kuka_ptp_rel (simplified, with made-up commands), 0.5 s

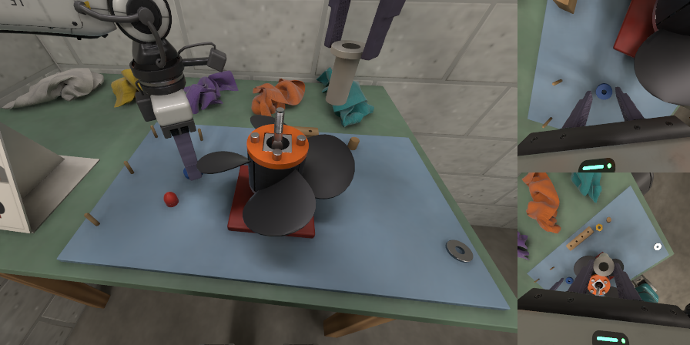R joints 140 18 -113 68 -45 104 -83, 460 -122 266, 0 0 -100, -78 -63 0, 48. L joints 122 31 -116 98 -64 79 -7, 459 142 42, 0 0 -100, -91 -41 0, 56. Torso joints 268. Base. Head 0 48. Camera 149 0 355, 67 0 -74, 0 -100 0

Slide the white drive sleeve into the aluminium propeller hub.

R: PTP_REL {A1 5.68, A2 -10.88, A3 6.25, A4 -8.13, A5 7.35, A6 6.71, A7 8.62}
R: GRIP(37.7)
L: PTP_REL {A1 0.01, A2 -0.07, A3 0.02, A4 -0.09, A5 0.04, A6 0.05, A7 -0.02}
